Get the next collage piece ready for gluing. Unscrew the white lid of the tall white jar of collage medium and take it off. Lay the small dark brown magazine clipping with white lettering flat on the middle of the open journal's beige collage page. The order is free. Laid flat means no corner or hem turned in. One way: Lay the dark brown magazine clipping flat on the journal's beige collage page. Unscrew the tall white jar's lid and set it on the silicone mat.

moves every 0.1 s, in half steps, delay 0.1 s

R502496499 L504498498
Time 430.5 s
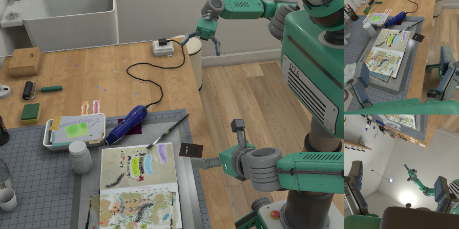C540 R515703581472529408595520478116e608706658 L520688437460551576588498548116e611627361

Re501482506
R504496498e504456514
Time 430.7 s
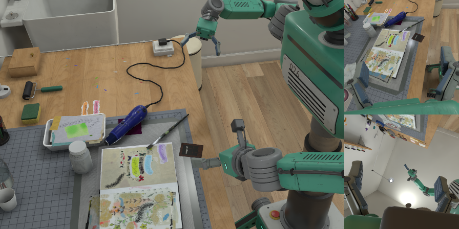C540 R515702581472529408595520478116e608705658 L520689437460551576588498548116e611627361

Re504436518
Re501432517
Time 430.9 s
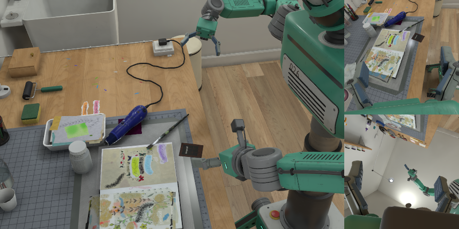C540 R515702581472529408595520478116e609698660 L520689437460551576588498548116e611627361

Re498432514
Re497434512
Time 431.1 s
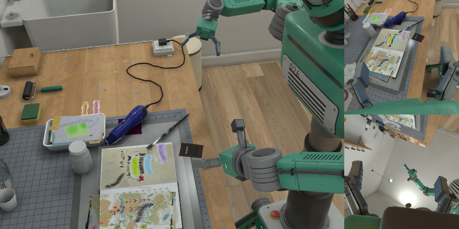C540 R515702581473529408595520478116e609691662 L520689437460551576588498548116e611627361

Re496434511
Re497440508
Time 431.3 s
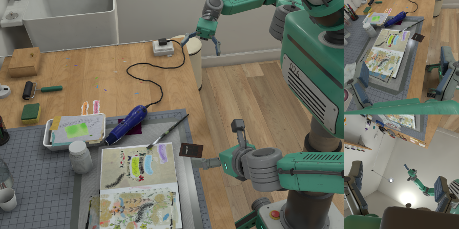C540 R515703581473529408595520478116e609688662 L520689437460551576588498548116e611627361

Re492440506 L502496499
Re489444505
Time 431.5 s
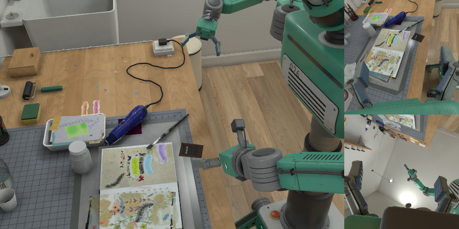C540 R515702581472529408595520478116e609682663 L520688437460551576588498548116e611627361

Re490446502 Le498500501
R502496499e492444502
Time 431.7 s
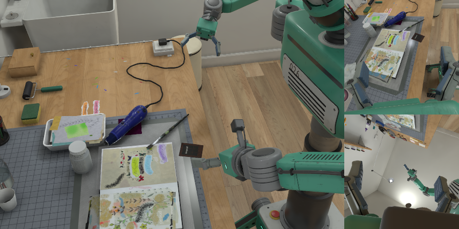C540 R515702581472529408595520478116e607673663 L519688437460551576588498548116e611627361

Re484446499
Re486448498
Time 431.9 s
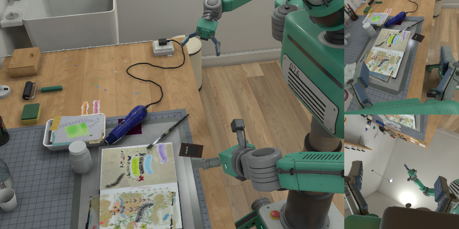C540 R515703581472529408595520478116e606667663 L520689437460551576588498548116e611627361

Re485448496
Re484450494
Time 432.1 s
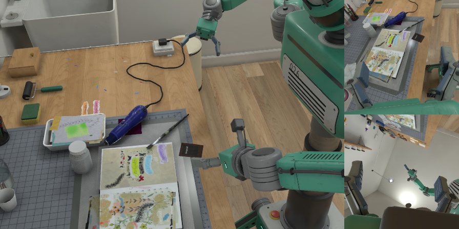C540 R515703581472529408595520478116e605662663 L520689437460551576588498548116e611627361

Re481450493
Re481450493
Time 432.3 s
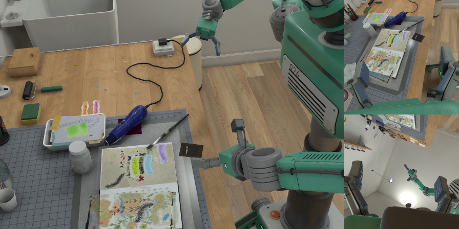C540 R515703581473529408595520478116e603657662 L520688437460551576588498548116e611627361

Re481450491
Re477450489
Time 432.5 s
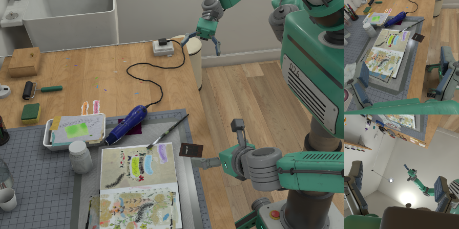C540 R515703581472529408595520478116e601652661 L520688437460551576588498548116e611627361

Re476452487
Re476452487
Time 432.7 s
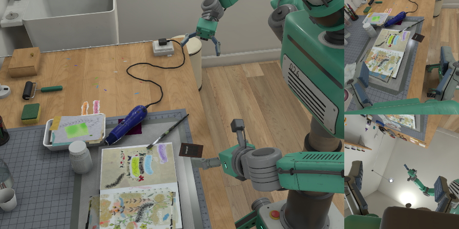C540 R515703581472529408595520478116e600649661 L520689437460551576588498548116e611627361

Re475454485
Re472452482
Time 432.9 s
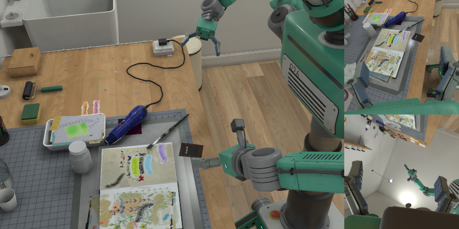C540 R515703581472529408595520478116e598644659 L520688437460551576588498548116e611627361

Re471454481
Re468452480
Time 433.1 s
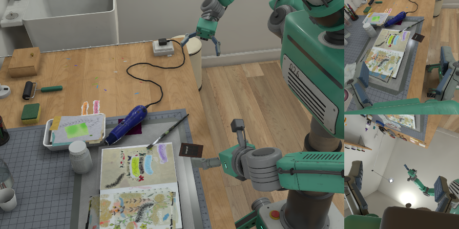C540 R515703581472529408595520478116e594637656 L520689437460551576588498548116e611627361

Re467454478
Re464454475
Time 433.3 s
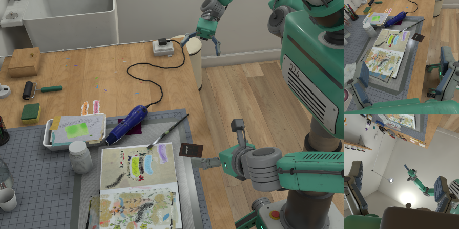C540 R515703581472529408595520478116e592634655 L520688437460551576588498548116e611627361

Re462454471
R501498497501500502460e464462475
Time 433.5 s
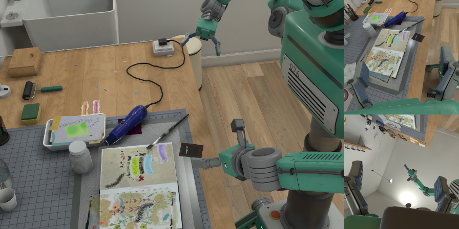C540 R515703581472529408595520478116e587627651 L520688437460551576588498548116e611627361

R498506492504498505460e477492493
R492518484509498509460e483518510
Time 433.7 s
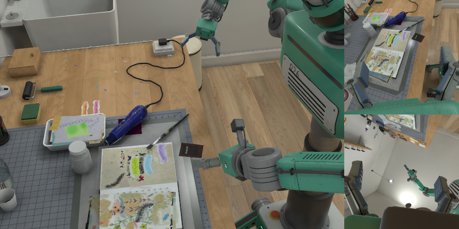C540 R515703581472529408595521478116e585625650 L520688437460551576588498548116e611627361

R484536470515496517500e475540523
R473554457520496524460e460556528
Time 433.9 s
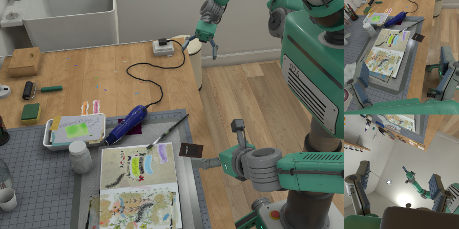C540 R513707578472532410594528481077e582629652 L520688437460551576588498548116e611627361

R467570443527494529460
R463580431531492534460
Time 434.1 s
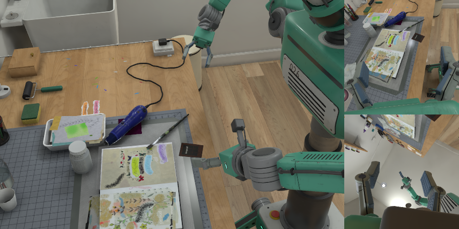C540 R510714572471537412591538485076e577636655 L520689437460551576588498548116e611627361

R466582423533492537460
R471576425531492534500
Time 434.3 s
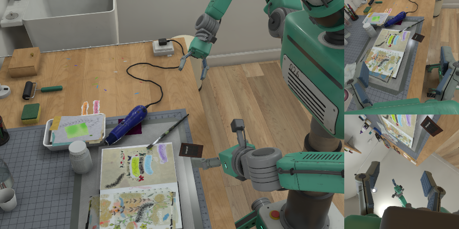C540 R506723565468543415586551493067e570648658 L520688437460551576588498548116e611627361

R482554442524496527467
R491532462517498517500
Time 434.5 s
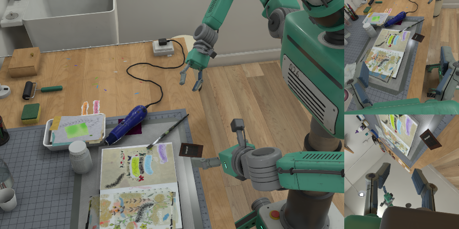C540 R504729559467546418582558499034e566653659 L519688437460551576588498548116e611627361

R498520472512498512500
R501520473510498511500
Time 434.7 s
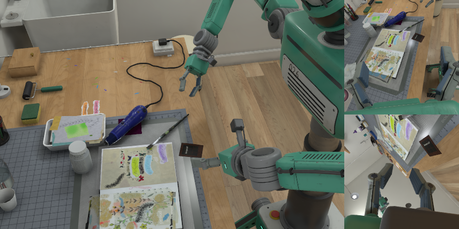C540 R503732555464549420578563503034e561660659 L520688437460551576588498548116e612627361

R497520475508500512500
R493520477508500512500e488560503
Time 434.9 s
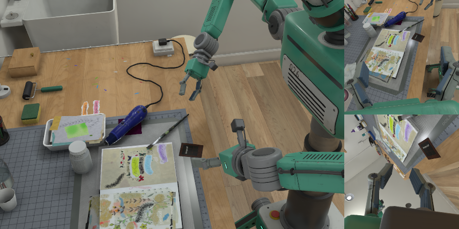C540 R502734553463549421575566505034e559665659 L520689437460551576588498548116e612627361

R495530467513498514500e489594501
R501550440524494522500e481652489
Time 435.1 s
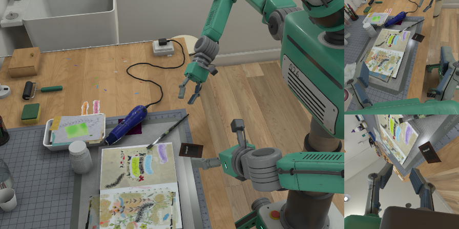C540 R501736551461550423573568507034e558668659 L520688437460551576588498548116e612627361

R505568416531490532500e466682465
R504568401534488539500e450676440
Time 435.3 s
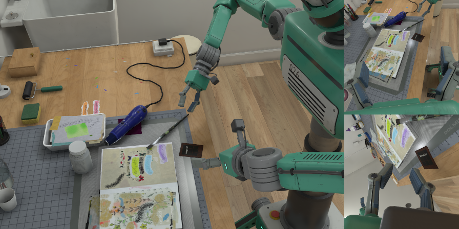C540 R501744542458554427564574518034e555691656 L520688437460551576588498548116e611627361

R507566406536492538500e445646424
R509552416532494536500e451616424
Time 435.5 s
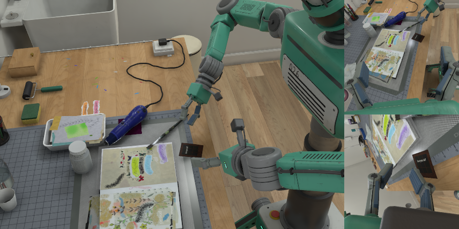C540 R501752532453556432553580529034e550707649 L519689437460551576588498548116e611627361

R509540434525494530500e466588432
R508530456518496520500e482564451
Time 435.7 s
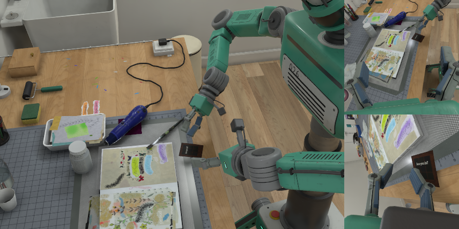C540 R502755526449557436545582536034e547713645 L519689437460551576588498548116e611627361

R506516475512498512500e492540468
R504506489
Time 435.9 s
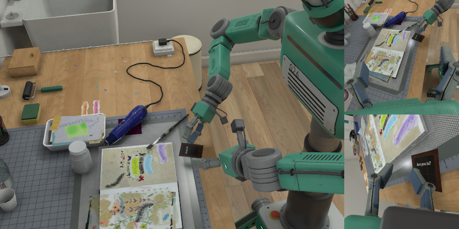C540 R503759521446557439539582542034e545721638 L520689437460551576588498548116e612627361

R503500496
R503498501500500500500
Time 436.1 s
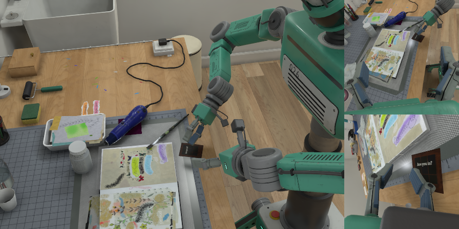C540 R503759521445557439538582543034e545722637 L520689437460551576588498548116e612627361

hold
R503502501
R504512500
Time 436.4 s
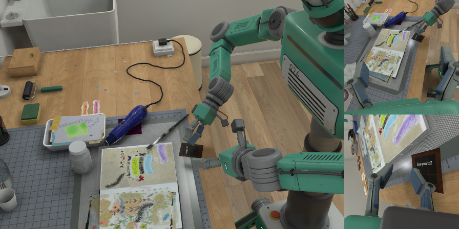C540 R503759521445557439538582543034e545722637 L520689437460551576588498548116e612627361

R505524502
R505532502
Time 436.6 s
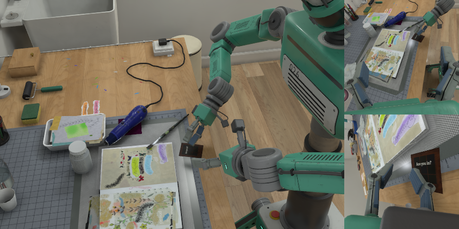C540 R503761521445558439538582543034e546723637 L520689437460551576588498548116e612627361

R505532502
R503524501
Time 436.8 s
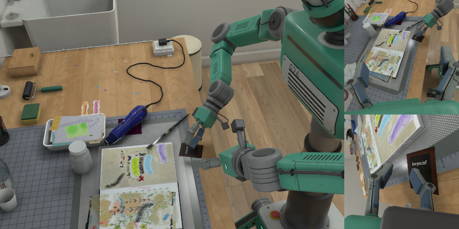C540 R503765521445557439538582543034e547724637 L520689437460551576588498548116e612627361

R507514501
R514508502
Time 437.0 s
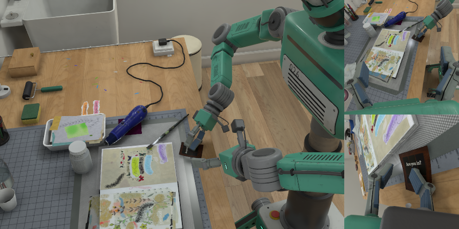C540 R504767521445557439538582543033e547725637 L520688437460551576588498548116e612627361

R526506503
R542504505e521510508
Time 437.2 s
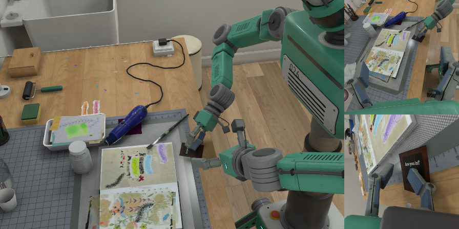C540 R505767521445557439538582543032e548725637 L520689437460551576588498548116e612627361

R554504508e529510511
R559502508e529510511
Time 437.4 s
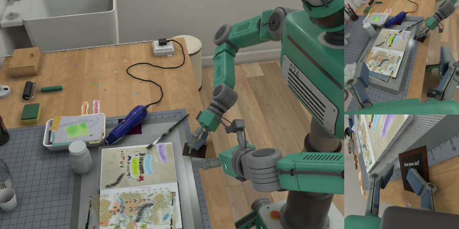C540 R510768522445557439538582543031e551726638 L520689437460551576588498548116e611627361

R554500508e525506510
R545500506e519506509
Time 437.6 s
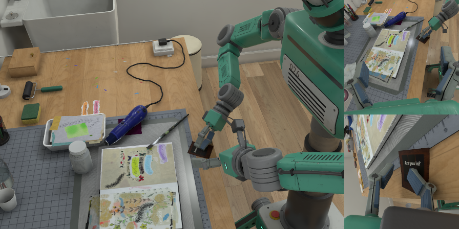C540 R515768523445557439538582543031e554727639 L520689437460551576588498548116e611627361

R531496505
R517486503
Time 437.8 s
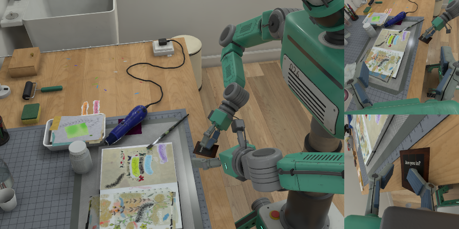C540 R519768523445557439538582543031e555727640 L520688437460551576588498548116e611627361

R510482506498500501500
R516484519495500504500
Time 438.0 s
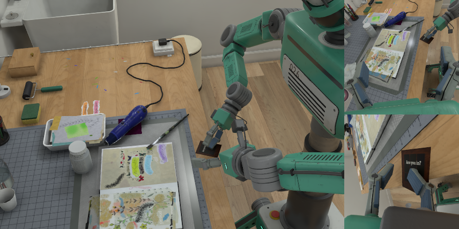C540 R520767523445557439538582543033e555726641 L520689437460551576588498548116e611627361

R530492535491500509500
R544494550487500510500
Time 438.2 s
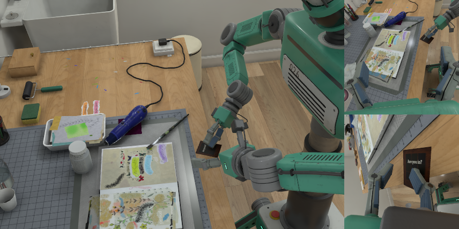C540 R521766525445556438537583542034e556725642 L519689437460551576588498548116e611627361

R549492557485500511500e555450551
R545492549488500512500e546454542
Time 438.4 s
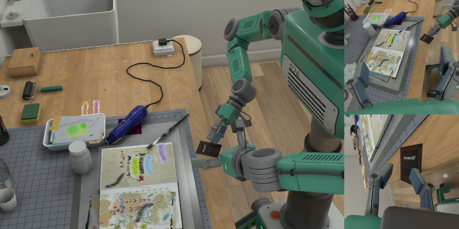C540 R527765531442550436534587537034e564718650 L520688437460551576588498548116e611627361

R533494533491498509500e531466528
R517496517
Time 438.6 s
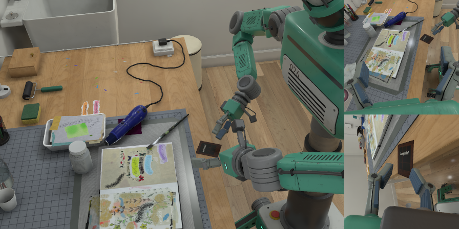C540 R530765535441546434531589534034e566716652 L520688437460551576588498548116e611627361

hold
R500498500
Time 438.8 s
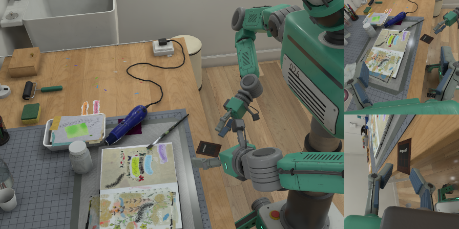C540 R532765537441544433529590533034e568713653 L520688437460551576588498548116e611627361

hold
hold
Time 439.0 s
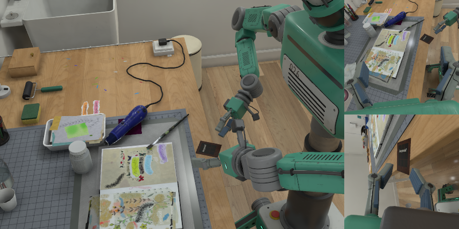C540 R532765537441544433529590533034e568713653 L520689437460551576588498548116e611627361

hold
R503494501
hold
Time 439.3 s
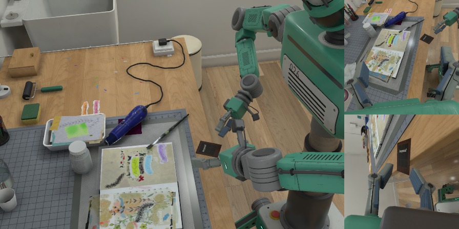C540 R532765537441544433529590533034e568713653 L520689437460551576588498548116e611627361

hold
R502498499
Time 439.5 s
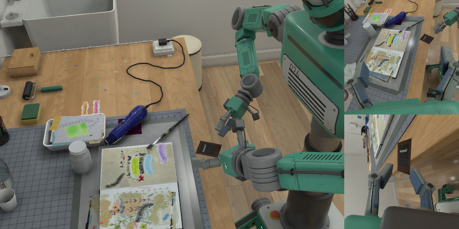C540 R532764537441544433529590533034e568713654 L520689437460551576588498548116e611627361

hold
R502498499
R503504496495502504500
R506514493491502509500
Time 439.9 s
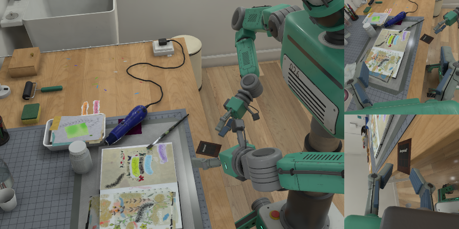C540 R532764537441544433529590533034e568713654 L520689437460551576588498548116e611627361

R508528485484500514500
R510536480481500520500e531554477
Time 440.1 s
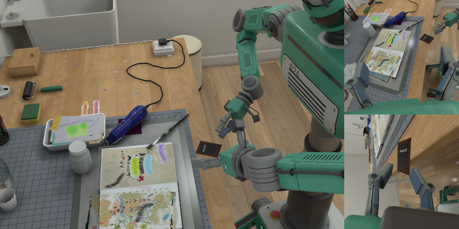C540 R533767536438539431526592529034e571718652 L520689437460551576588498548116e611627361

R503534474481500520500e524556471
R493522470482500517500
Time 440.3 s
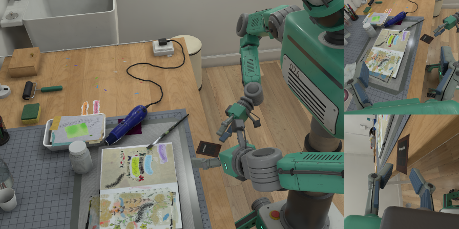C540 R533771534436529429519596522034e574724649 L520688437460551576588498548116e611627361

R485512472485500511500
R484504481491500509500
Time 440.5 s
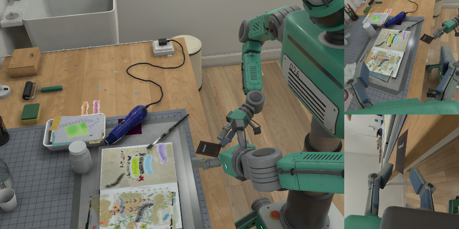C540 R533773531435523428515597517034e575726648 L520688437460551576588498548116e611627361

R491500491
hold
